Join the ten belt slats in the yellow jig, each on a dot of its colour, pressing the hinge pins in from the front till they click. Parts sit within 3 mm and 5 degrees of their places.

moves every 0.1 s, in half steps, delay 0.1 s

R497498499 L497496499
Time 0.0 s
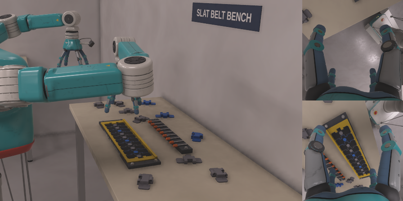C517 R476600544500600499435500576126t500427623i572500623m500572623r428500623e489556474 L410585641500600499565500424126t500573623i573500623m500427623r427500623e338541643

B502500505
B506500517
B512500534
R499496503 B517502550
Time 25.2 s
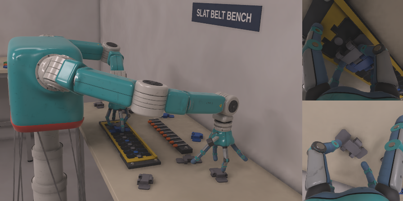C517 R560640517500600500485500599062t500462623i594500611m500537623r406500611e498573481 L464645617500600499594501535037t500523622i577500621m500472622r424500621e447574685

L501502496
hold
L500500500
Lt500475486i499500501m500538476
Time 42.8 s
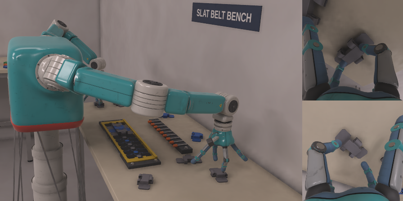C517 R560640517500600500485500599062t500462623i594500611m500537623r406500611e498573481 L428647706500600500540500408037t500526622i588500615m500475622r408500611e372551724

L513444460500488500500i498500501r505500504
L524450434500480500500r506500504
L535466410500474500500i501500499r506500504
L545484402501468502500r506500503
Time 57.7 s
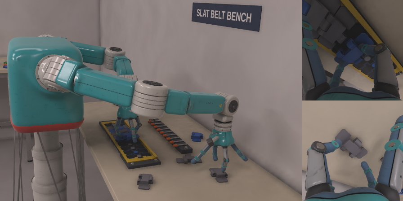C517 R560640517500600500485500599062t500462623i594500611m500537623r406500611e498573481 L477640576500600500594500535037t500525622i594500610m500474623r405500609e457574645

hold
hold
L500506500
L501514502499498503500
L499516504
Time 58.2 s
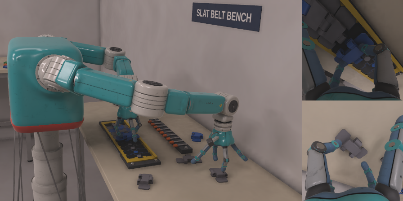C517 R560640517500600500485500599062t500462623i594500611m500537623r406500611e498573481 L477641576500600500594500535037t500525622i598500606m500474623r402500607e457574645

L498512507500500500500
L498506507
L497500505
L499498504
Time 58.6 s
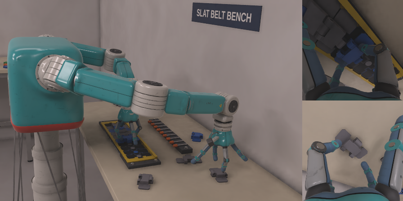C517 R560640517500600500485500599062t500462623i594500611m500537623r406500611e498573481 L478644578499600500594501535037t500525622i598500606m500474623r402500607e457576646

L501498502
L503498501
L501496502
L498498507
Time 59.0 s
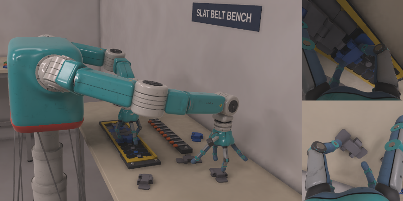C517 R560640517500600500485500599062t500462623i594500611m500537623r406500611e498573481 L478644578499600500594501535037t500525622i598500606m500474623r402500607e457576646

L493500513
L495502512
L497502505
L497502505
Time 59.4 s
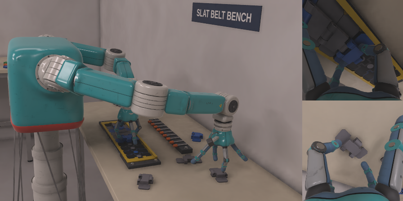C517 R560640517500600500485500599062t500462623i594500611m500537623r406500611e498573481 L477645580499600499594501535037t500525622i598500606m500474623r402500607e457576648

L496502508
L497502505
L498504501
L499502498
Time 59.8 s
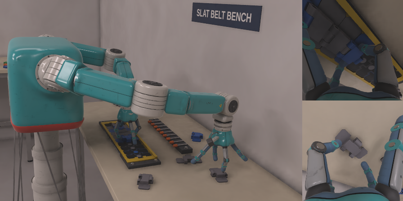C517 R560640517500600500485500599062t500462623i594500611m500537623r406500611e498573481 L477645581499600499594501535037t500525622i598500606m500474623r402500607e457576649

L501500497
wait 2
L499498498t500479490m500530484
Lt500493497m500511496
L499496498t500501500m500499500
Lt500502500m500498500
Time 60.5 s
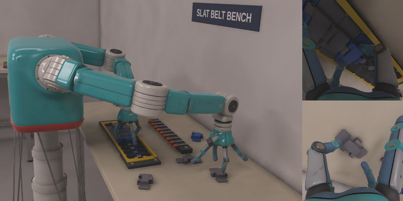C517 R560640517500600500485500599062t500462623i594500611m500537623r406500611e498573481 L477646581499600500594501535038t500525622i598500606m500473623r402500607e457577649

L499496498t500503500m500498500
L500494500t500504500m500497500
Lt500509500i499500501m500491500r501500501
L498492501t500509501
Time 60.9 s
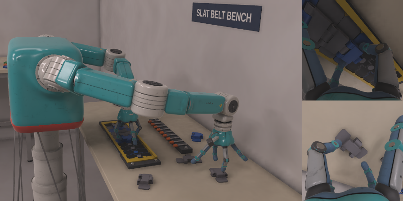C517 R560640517500600500485500599062t500462623i594500611m500537623r406500611e498573481 L477645581499600500594501535045t500529622i598500606m500470623r402500607e457576649

L497490499i498500502m500494500
L497488499m500498500r501500501
L498482501t500501500
L497474505
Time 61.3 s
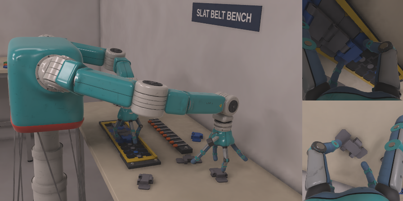C517 R560640517500600500485500599062t500462623i594500611m500537623r406500611e498573481 L477644581499600500594501535061t500537623i597500608m500462623r403500608e457576649

L495464525500506500500
L490460549500512500500
L486470578500518500500
L483484595500522500500
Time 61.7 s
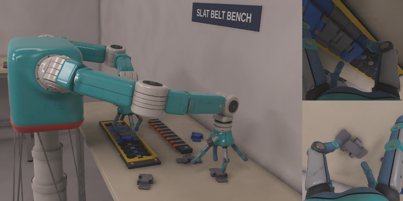C517 R560640517500600500485500599062t500462623i594500611m500537623r406500611e498573481 L476637586499600500595501531062t500538623i596500608m500463623r403500608e457571655

L482492604501526502500
L481494607501530502500
L481494608500532500500
L481496608502534499500
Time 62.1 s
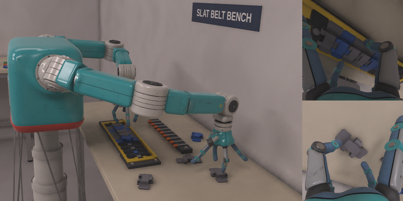C517 R560640517500600500485500599062t500462623i594500611m500537623r406500611e498573481 L473635608499600499599501513062t500538623i596500608m500463623r403500608e452569676

L483496606502534499500
L483496606500536500500
L483494606500536500500
L483494606501536502500
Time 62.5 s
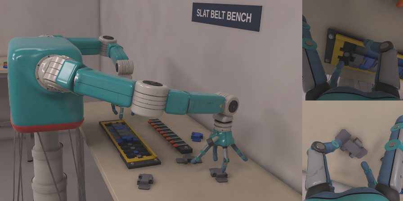C517 R560640517500600500485500599062t500462623i594500611m500537623r406500611e498573481 L470635631500600500599500487062t500538623i596500608m500463623r403500608e441566696

L483494606503538501500
L483494606500538500500e426476559
L481496607500538500500
L481494607500536500500
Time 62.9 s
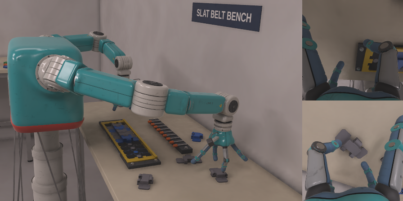C517 R560640517500600500485500599062t500462623i594500611m500537623r406500611e499573481 L466634654499600500592501461062t500538623i596500608m500463623r403500608e425562711

L483496606500536500500
L485494607500536500500
L483494608502534499500
L481494607502532499500
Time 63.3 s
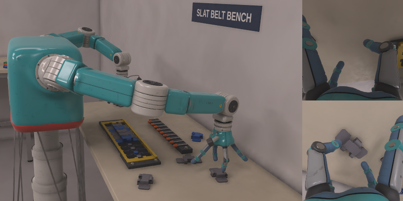C517 R560640517500600500485500599062t500462623i594500611m500537623r406500611e499573481 L463634677500600500578500438062t500538623i596500608m500463623r403500608e408558720

L483494606500530500500
L484496603500528500500e447486512
L486496596500524500500e456484507
L486496582500520500500
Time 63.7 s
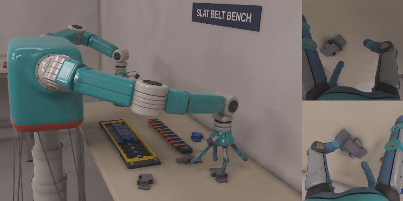C517 R560640517500600500485500599062t500462623i594500611m500537623r406500611e498572481 L459633700500600500563500422062t500538623i596500608m500463623r403500608e395556724

L489496558500514500500
L494492535502508499500
L495496516
hold
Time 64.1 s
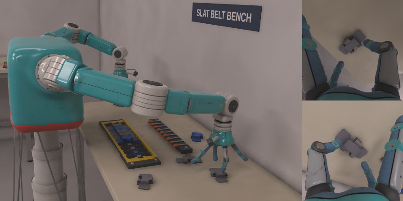C517 R560640517500600500485500599062t500462623i594500611m500537623r406500611e498573481 L457633714500600500554500416062t500538623i596500608m500463623r403500608e390554724

L500498500500500500500
L499498498
R499500498t500504500i503500498m500496500r497500498
R499512498t500505500m500495500
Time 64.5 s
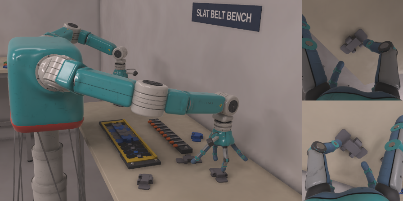C517 R560640517500600500485500599062t500462623i594500611m500537623r406500611e499573481 L457633715500600500554500416062t500538623i596500608m500463623r403500608e390554724

R499526498m500495500
R497528499t500505500m500495500
R497524499t500505500m500495500
R498516501t500505500m500495500
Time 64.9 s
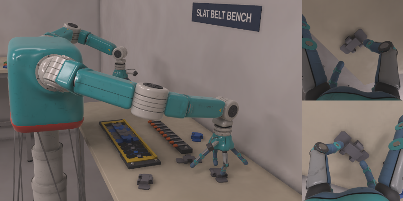C517 R560645517500600500485500599051t500467623i596500609m500532623r404500609e499575482 L457633714500600500554500416062t500538623i596500608m500463623r403500608e390554724

R498512501t500505500m500495500
Rt500505500m500495500
Rt500501500m500499500
Rt500510496i498500502m500485494r502500502
